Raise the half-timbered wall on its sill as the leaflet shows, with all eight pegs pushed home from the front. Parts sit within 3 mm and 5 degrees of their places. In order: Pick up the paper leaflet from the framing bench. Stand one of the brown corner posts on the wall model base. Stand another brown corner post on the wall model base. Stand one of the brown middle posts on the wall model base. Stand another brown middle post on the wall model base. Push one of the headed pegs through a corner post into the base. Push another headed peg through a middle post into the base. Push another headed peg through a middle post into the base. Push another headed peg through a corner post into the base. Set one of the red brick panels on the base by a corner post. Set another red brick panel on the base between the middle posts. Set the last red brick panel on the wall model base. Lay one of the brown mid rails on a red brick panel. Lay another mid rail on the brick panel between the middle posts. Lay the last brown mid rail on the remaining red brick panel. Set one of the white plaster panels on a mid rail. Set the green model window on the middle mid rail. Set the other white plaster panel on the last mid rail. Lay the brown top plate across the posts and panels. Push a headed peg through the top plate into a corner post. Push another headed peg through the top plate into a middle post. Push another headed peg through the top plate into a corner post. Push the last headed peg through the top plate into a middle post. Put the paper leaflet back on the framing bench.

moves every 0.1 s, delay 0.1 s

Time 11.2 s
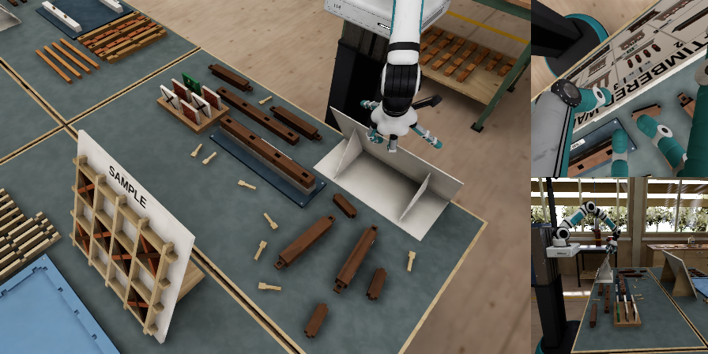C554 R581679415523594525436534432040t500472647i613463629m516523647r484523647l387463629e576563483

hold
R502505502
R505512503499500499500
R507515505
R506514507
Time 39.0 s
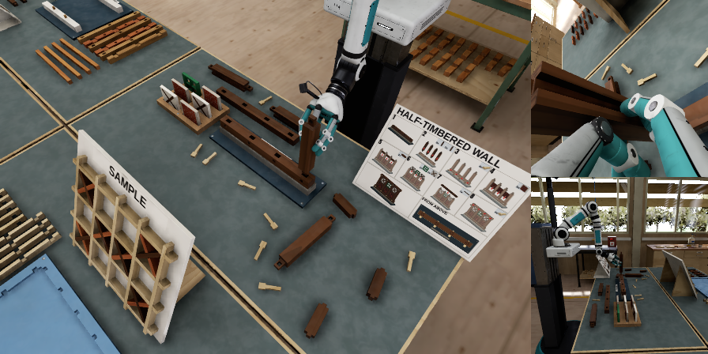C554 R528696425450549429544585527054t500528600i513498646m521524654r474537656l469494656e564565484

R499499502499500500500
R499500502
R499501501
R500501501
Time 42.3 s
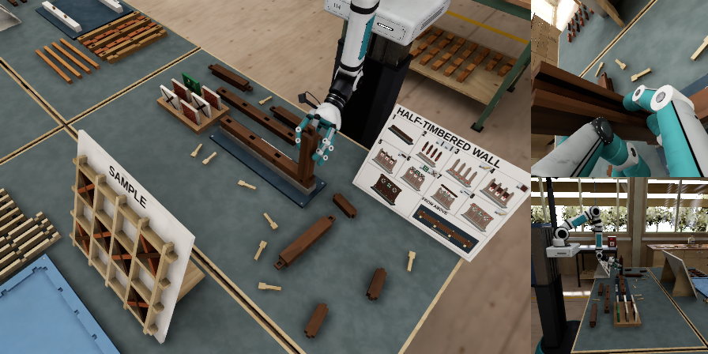C554 R528706425450548428544586527071t500528600i521493645m525535653r465548655l459486656e562574478

Ri510497501m504506498r496506497l493498498
Ri511497502m504506498r496506497l493498498
Ri511496501m504506498r496505497l493498498
Ri511497501m504506497r496505496l493498498
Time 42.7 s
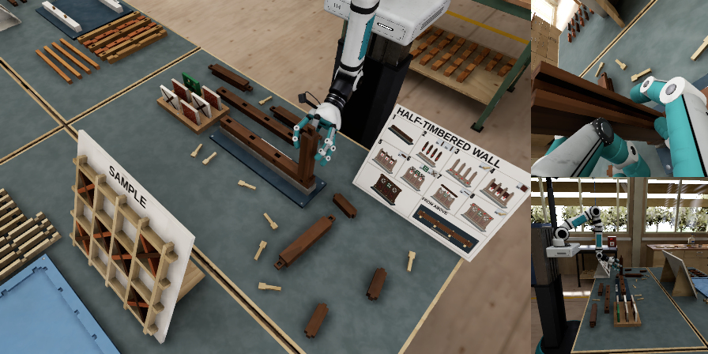C554 R528705425450548428544586527082t500528600i532490646m530541651r460555651l451484654e562574478

Rm504506497r496505496l493498497
R501498503m505507497r498503497l493498497
R508491513m506508498l493498497
R515484522499501499500l495498497
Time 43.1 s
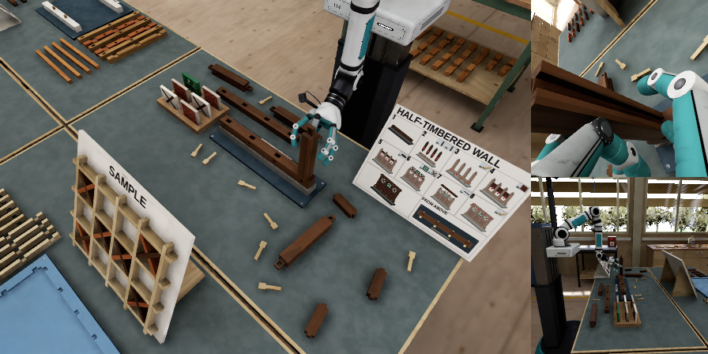C554 R528705426450548428544586527091t500528600i540487647m535548647r457559647l443482651e562574479

R521485522497507495500l498499497
R524490513496515490500l501500498
R520497499493523485500l503501498
R514502488491529481500t500500499
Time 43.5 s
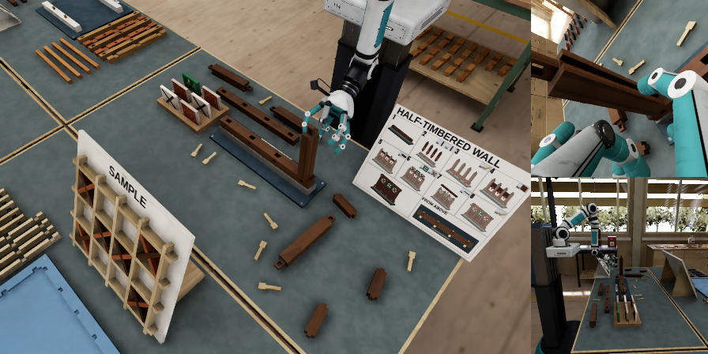C554 R537700433444551434557581515095t500528600i541487647m538553647r457559647l441481648e571567481

R509506482489531479500
R507508479488531478500
R505511476487530477500t500500501
R504512473486529476500
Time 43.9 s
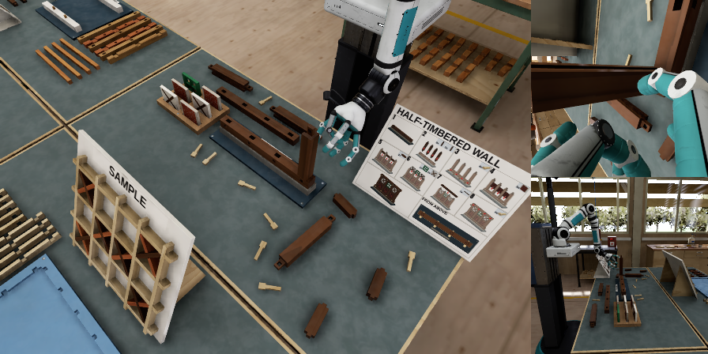C554 R541704425436560453576558470095t500528599i541487647m538553647r457559647l443482647e581567480

R501513471486529476500
R498515469485529477500
R493516467483529478500t500500499
R489516467482530478500
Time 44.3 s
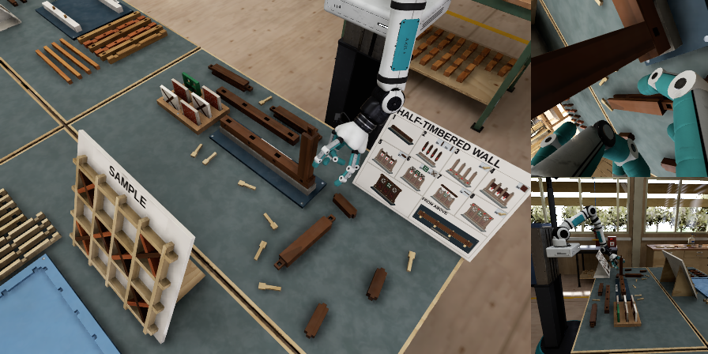C554 R541711411441573465567520428095t500528601i541487647m539553647r457559647l443482647e581571477

R486516466482530479500
R484515466481531480500
R484513468481532482500
R485511468481532483500
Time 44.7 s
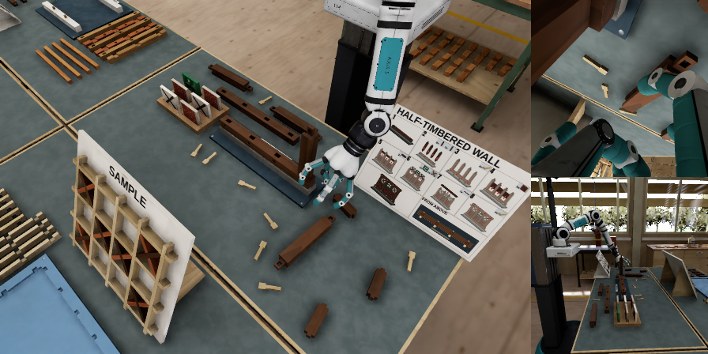C554 R535718396449580470525480405095t500528600i541487647m539553647r457559647l443482647e574581472

R488510468481533483500
R491510469482533482500
R494511470482532481500t500500499
R495513472483530481500
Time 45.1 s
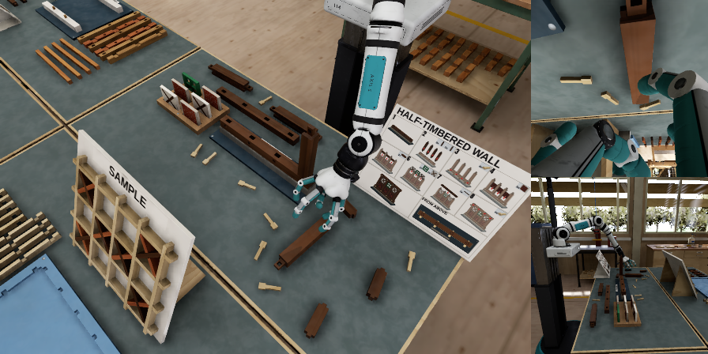C554 R530724381456585471469455416095t500528599i541487647m539553647r457559647l443482647e570593467

R496515480487524484500t500500501
R496516488492516489500
R497513495496508494500
R499508500
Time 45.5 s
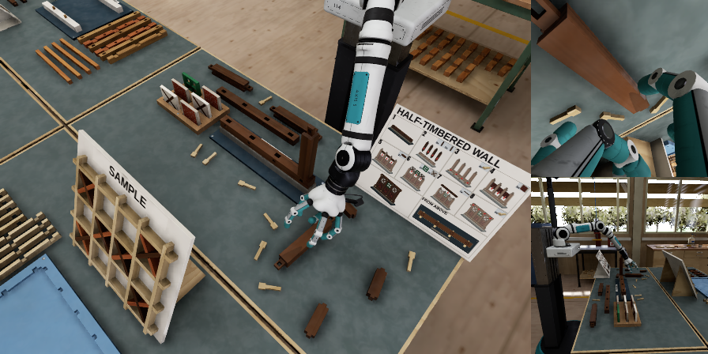C554 R528731373464588470435453440095t500528600i541487647m539553647r457559647l443482647e566605465

R500503502t500500499
hold
hold
Rt500500501
Ri494502500m496495500r506491500l510503500
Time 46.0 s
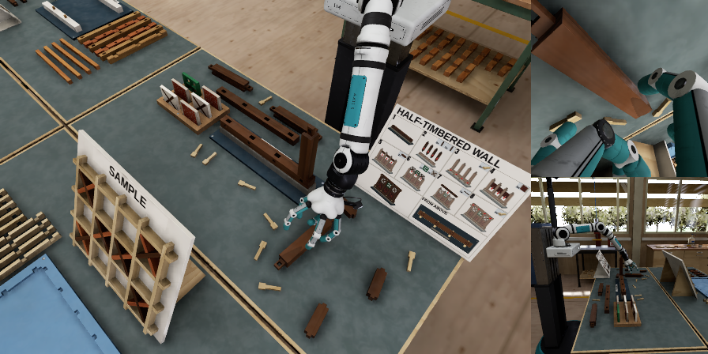C554 R528733373465589469435453440095t500528599i541487647m539553647r457559647l443482647e566607465

Rr507490501l512504501
Ri495501500r507490500l512504501
Rt500500499l512504500
Rl512504499
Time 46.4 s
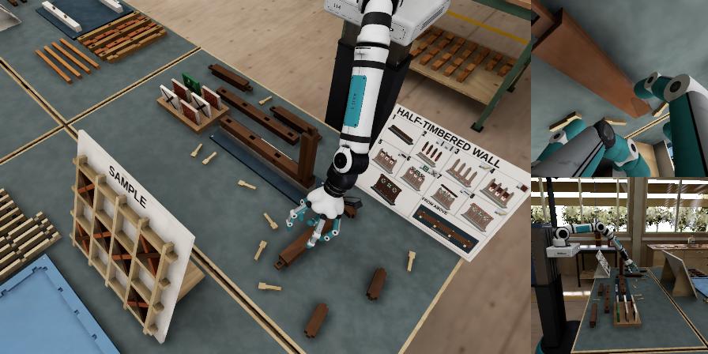C554 R528733373465589469435453440084t500528600i535489647m535549647r464550647l455486647e566607465

hold
hold
hold
hold
hold
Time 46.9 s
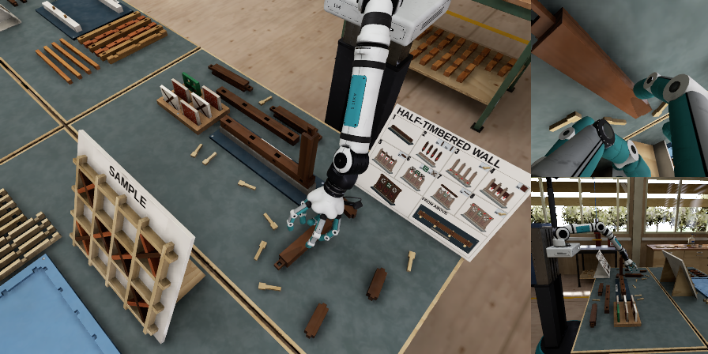C554 R528733373465589469435453440082t500528599i535489647m535548647r465548647l465489646e566607465

R500506501499500500500
R500513501
R501518502499500500500
R501519502
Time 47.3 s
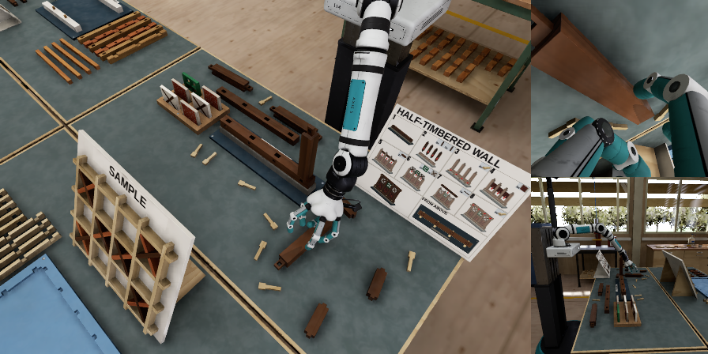C554 R528737373465588469435453441082t500528599i535488647m535548647r465548647l465489646e565610465

R500517502
R500513502
R500508502
R500505501
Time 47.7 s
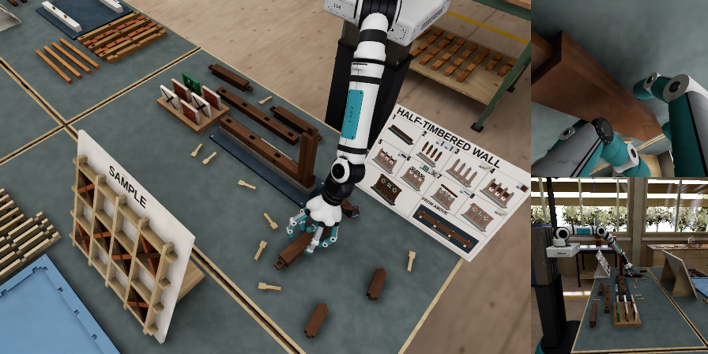C554 R529744373465588469435453441082t500528599i535488647m535548647r465548647l465489646e565617464

hold
R500500502
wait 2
Ri493502501m492489500r508489500l507502501
Rm496494503r504494503
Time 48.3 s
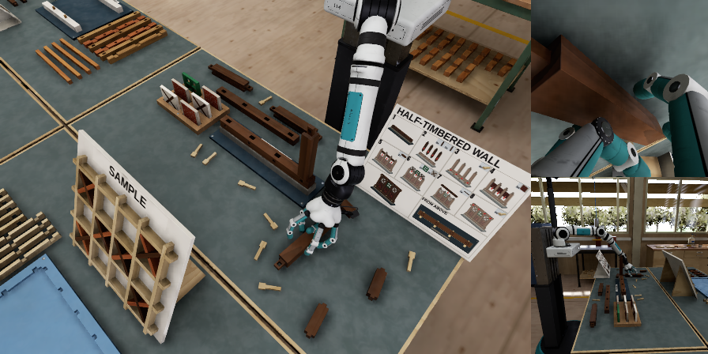C554 R529746373465588468435453441082t500528599i535488647m535548647r465548647l465489646e565618464

Ri493502501m496494503r504494503l507502501
Ri493503501m496494503r504494503l507502501
Ri493503501m496494502r504494502l507502501
Ri492503500m496494502r504494502l508503500
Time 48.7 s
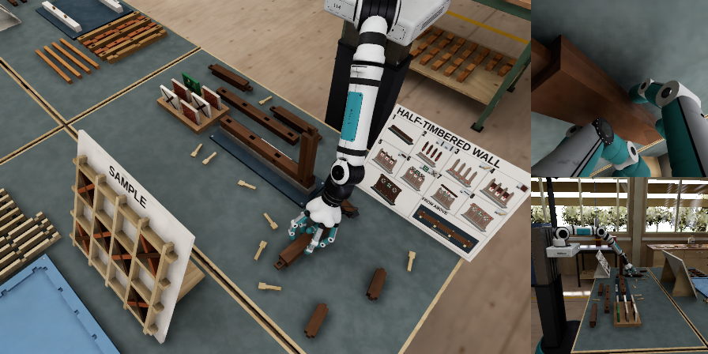C554 R529746373465588468435453441070t500528600i528491648m529541650r470540650l473491648e565618464

Ri490503498m496494502r505494502l510503499
Ri489503497m496494502r505494502l511504497
Ri488503496m495494501r505494501l512504496
Rm495493501r505495501l513503495
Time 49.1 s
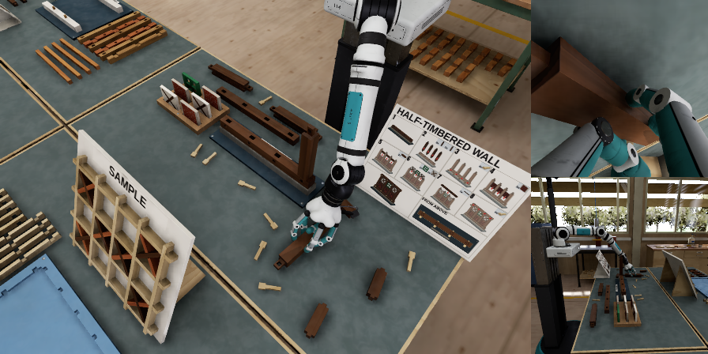C554 R529746373465588468435453441060t500528599i523493649m525534652r474535653l479494649e565618464

Rm495494501r506495501
Rm494495501r507496501
R500496501m492494500r509494500
R500481501m491494499r509495499
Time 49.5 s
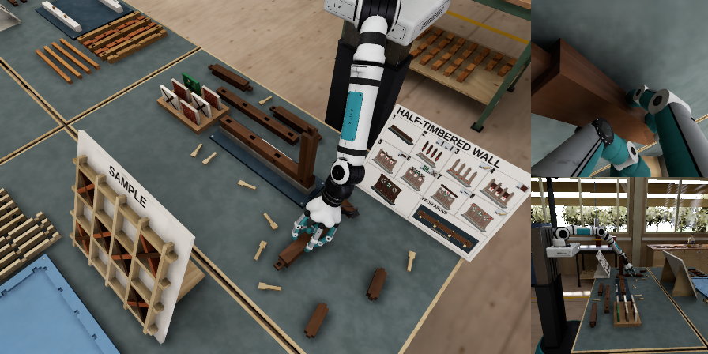C554 R529745373465588468435453441055t500528600i522494650m524530655r475532655l479494650e565618464

R500464502
R500453502
R500452502
R500462501
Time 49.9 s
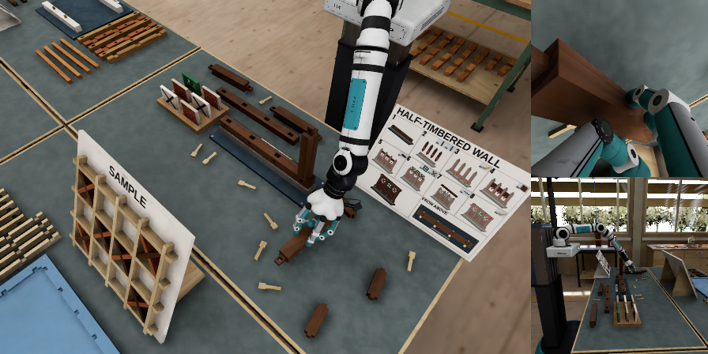C554 R529733373465588468435452441054t500528600i522493650m523528655r476531655l479493650e566606465

R500476501
R500489501
R500495501
R500498502
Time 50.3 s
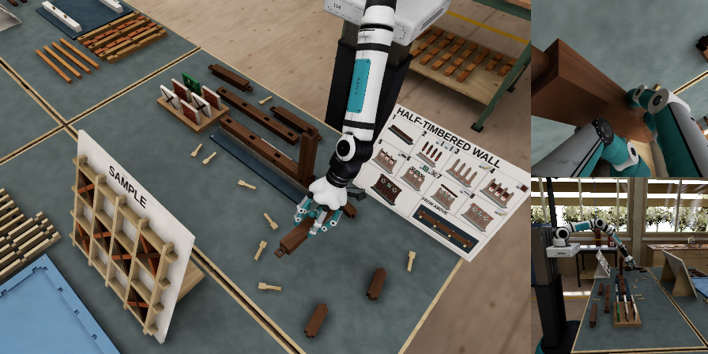C554 R529722373465588468435453441054t500528599i522493650m523528655r476531655l479493650e566598467

hold
hold
B501505500
B502514500
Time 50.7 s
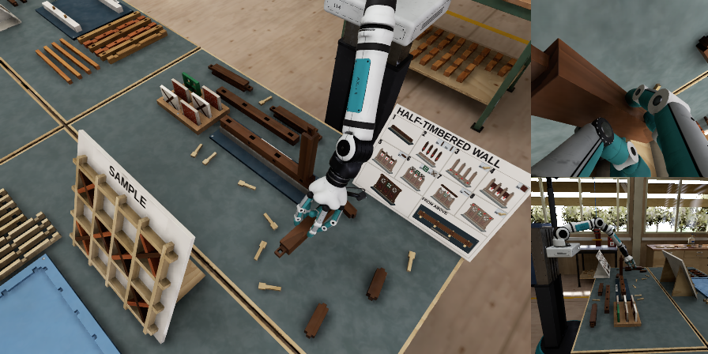C554 R529722373465588468435453441054t500528600i522493650m523528655r476531655l479493650e566597467

B504524500
B505534500
B506543499
B508549499
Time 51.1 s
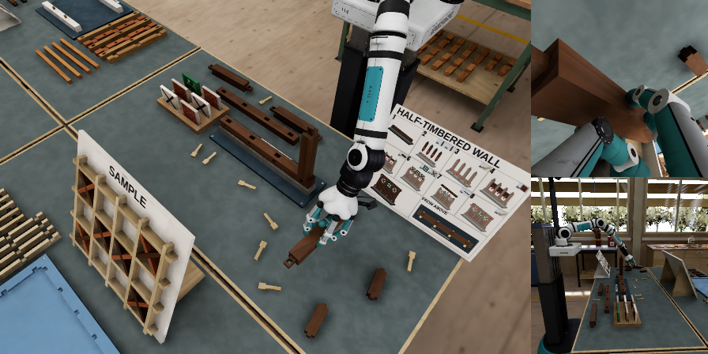C554 R536722363465588468435453441054t500528599i522493650m523528655r476531655l479493650e572598459

B509555500
B509559500
B509563499
B510564499
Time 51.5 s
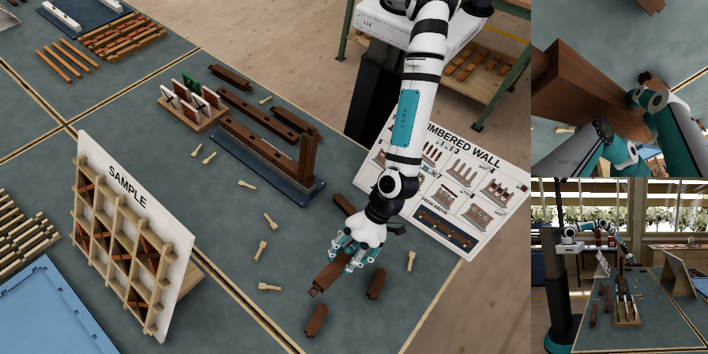C554 R551722344465588468435453441054t500528600i522493650m523528655r476531655l479493650e587598440

B510564499
B509562500
B509558500
B508553500
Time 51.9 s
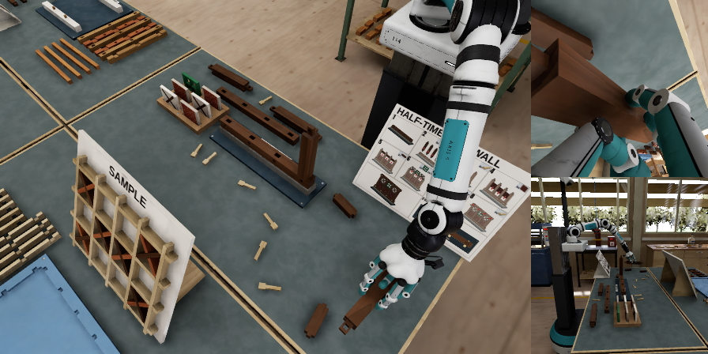C554 R569722322465588469434453441054t500528599i522493650m523528655r476531655l479493650e604598418

B507547499
B506539499
B505530500
B503521500
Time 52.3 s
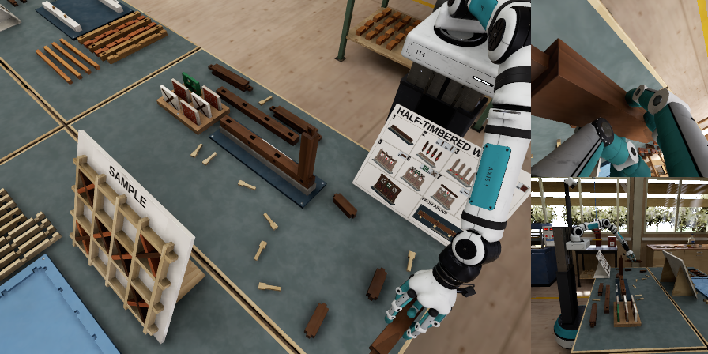C554 R580722307465588469434453441054t500528599i522493650m523528655r476531655l479493650e617597402

B502511500
hold
hold
hold
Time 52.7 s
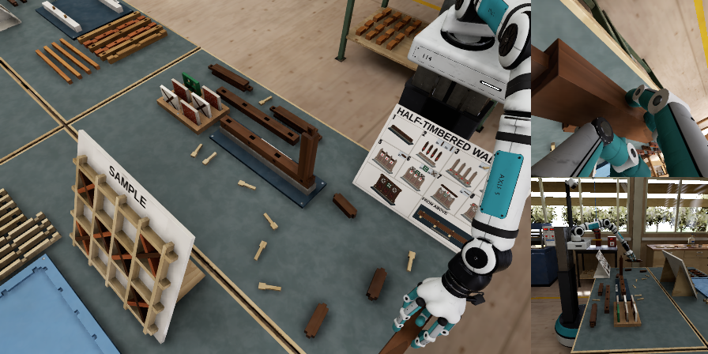C554 R583722303465588469434453441054t500528600i522493650m523528655r476531655l479493650e621597397

hold
hold
hold
hold
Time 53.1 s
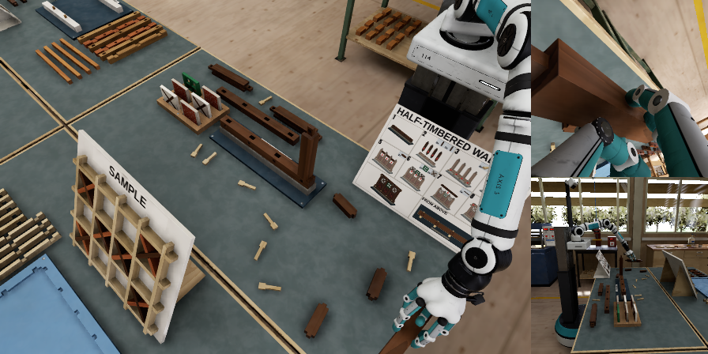C554 R583722303465588469434453441054t500528599i522493650m523528655r476531655l479493650e621598397

hold
hold
hold
R488496513500506496500
R475494526501513492500
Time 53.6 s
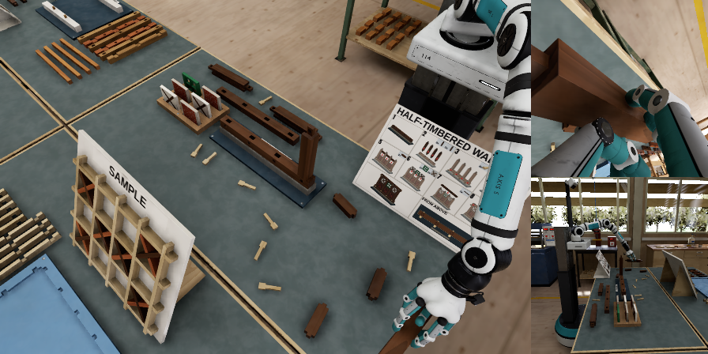C554 R582722304465588469433453442054t500528600i522493650m523528655r476531655l479493650e621598397

R465492537501519489500
R460493543501522487500
R458492545500523486500
R458492546500522486500
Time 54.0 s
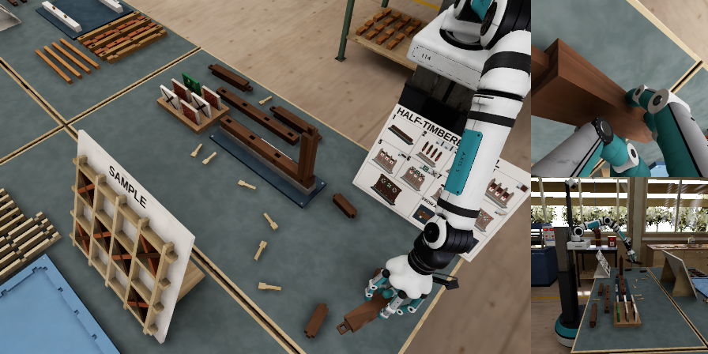C554 R567719320473594479412467464054t500528599i522493650m523528655r476531655l479493650e611591402

R459492546499522486500
R459492546498522486500
R459492547497522487500
R460492548496522487500
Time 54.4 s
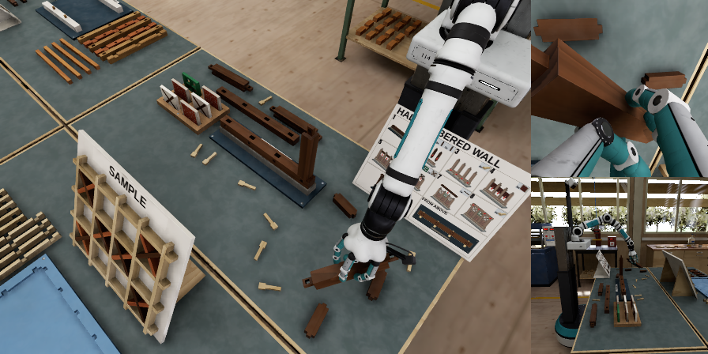C554 R549717340488598483401487497054t500528599i522493650m523528655r476531655l479493650e597584411

R461491548496521487500
R461492549495521488500
R462492549494521489500
R463492550494521489500
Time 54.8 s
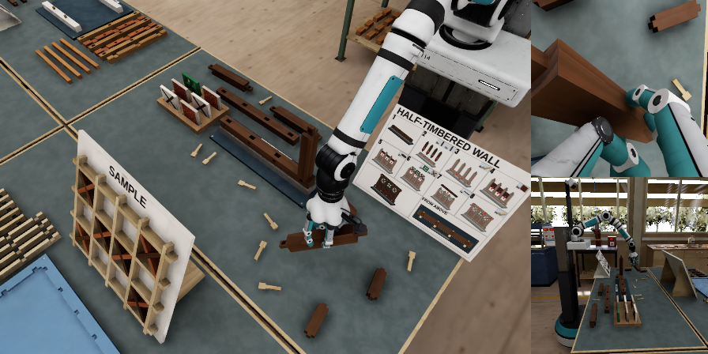C554 R532714361500597478405507529054t500528600i522493650m523528655r476531655l479493650e584580424

R464491551493521489500
R465490552492521490500
R466490552491521491500
R467490552490521491500
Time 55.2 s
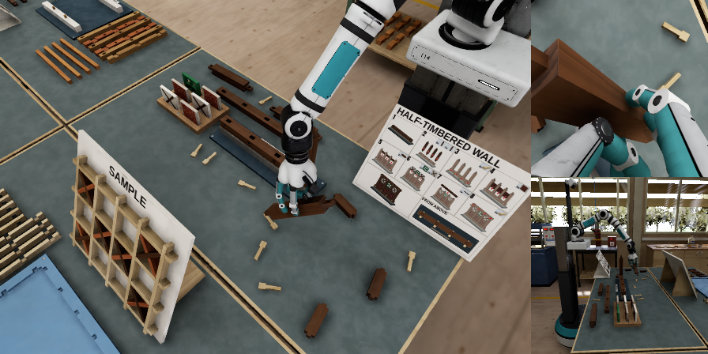C554 R517710383506594465421526556054t500528599i522493650m523528655r476531655l479494650e574577439

R468490553490521491500
R469489553489521492500
R470489553489522493500
R471488553489522494500
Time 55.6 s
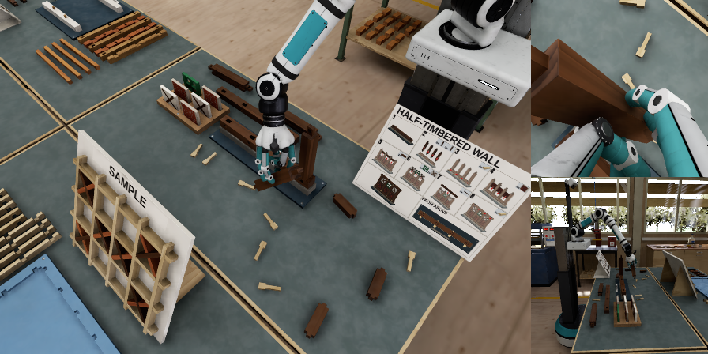C554 R502706406504586448447545572054t500528600i522493650m523528655r476531655l479494650e566576456

R472488553488522495500
R473488553488522495500
R474488554488522496500
R474487554487522497500
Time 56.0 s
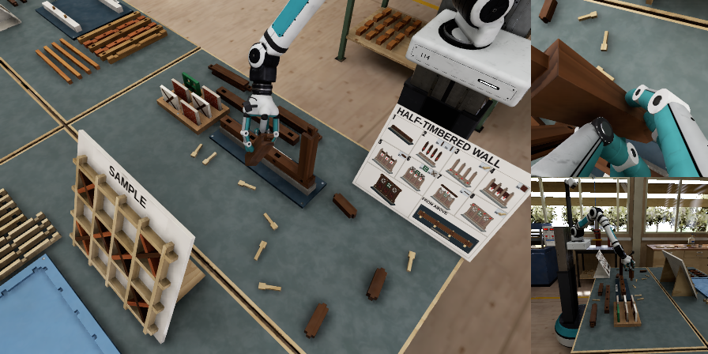C554 R490701429491575435477562575054t500528599i522493650m523528655r476531655l479494650e562576473

R475487554487522497500
R476487554488522497500
R477488554488522497500
R478488554488522497500
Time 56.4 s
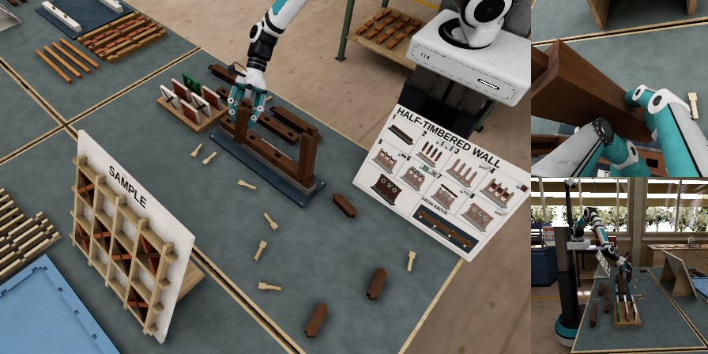C554 R478695453471563428504576565054t500528600i522493650m523528655r476531655l479494650e561577488

R478489554488522497500
R479489554488522498500
R481491551488521498500
R485495544490519498500
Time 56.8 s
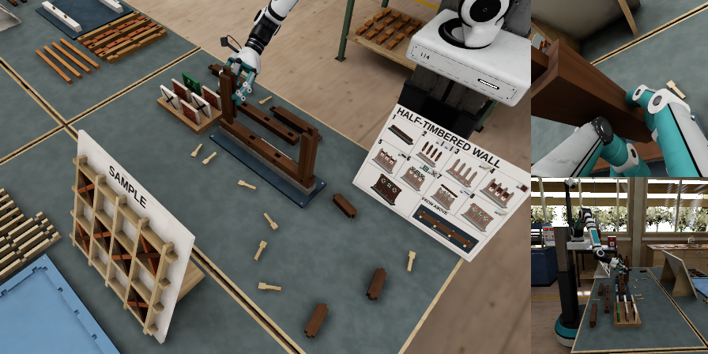C554 R467690477449551431526586544054t500528599i522493650m523528655r476531655l479494650e562580501

R492506526494512499500
R498516509
R501517500
R501511499
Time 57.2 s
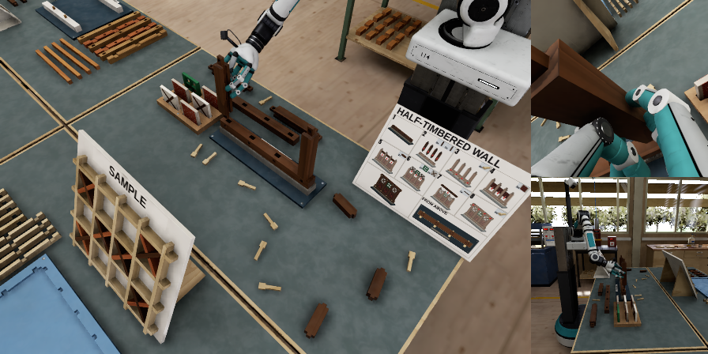C554 R463695486441547435533588533054t500528599i522493650m523528655r476531655l479494650e562585507

hold
R502500500
hold
hold
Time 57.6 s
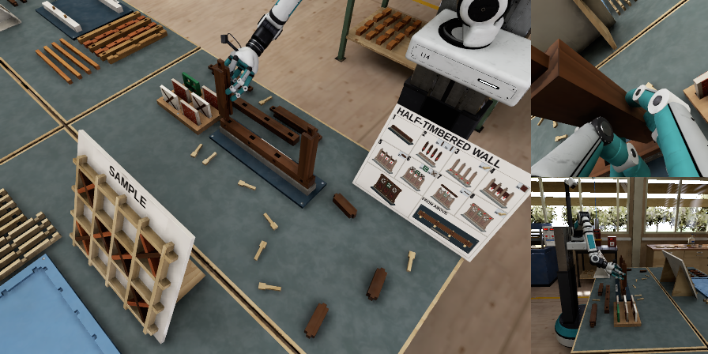C554 R463697486440547435533588533054t500528600i522493650m523528655r476531655l479494650e561587507

hold
hold
R502498499
R502498498
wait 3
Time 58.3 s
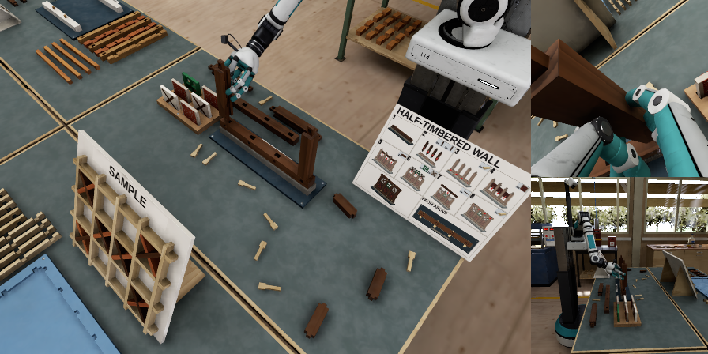C554 R463697486440547435533588533054t500528600i522493650m523528655r476531655l479494650e561587507

hold
R502499500
R503500501500500499500
R503501502501500498500
R503501502
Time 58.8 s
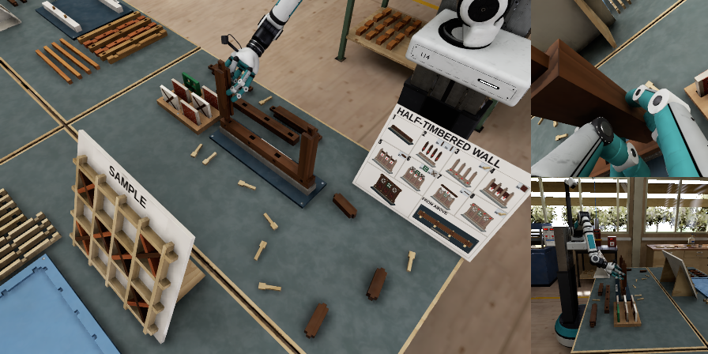C554 R464697486441548435534588534054t500528599i522493650m523528655r476531655l479494650e561587507

R503501501501501499500
R503503501
R502503500500500500500
R501504500
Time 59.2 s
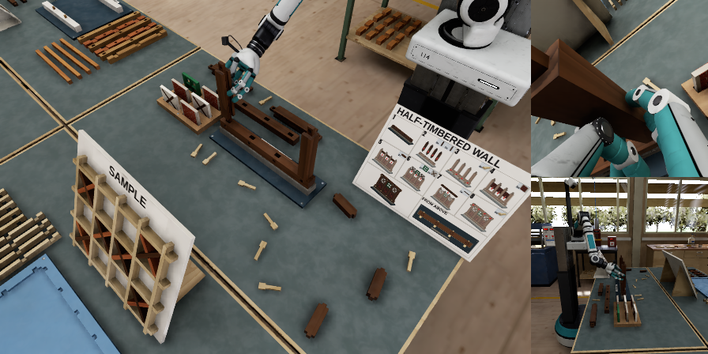C554 R464699487441549436535587534054t500528600i522493650m523528655r476531655l479494650e561587507

R501504500
R502504500
R502504500
R501504500
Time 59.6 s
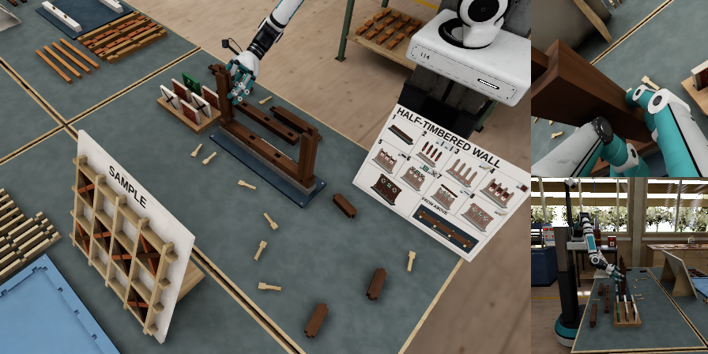C554 R464701487441549436535587534054t500528599i522493650m523528655r476531655l479494650e560589507

R501504500
R502504500
R502504500
R501504500
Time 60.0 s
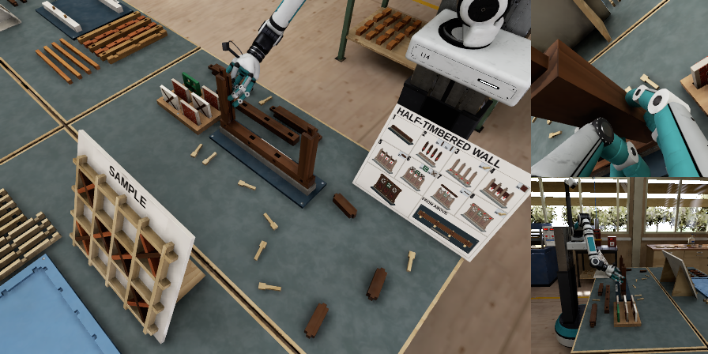C554 R464704487441549436535587534054t500528599i522493650m523528655r476531655l479494650e559591508

R501504500
R501503500
R502502500
R502501500
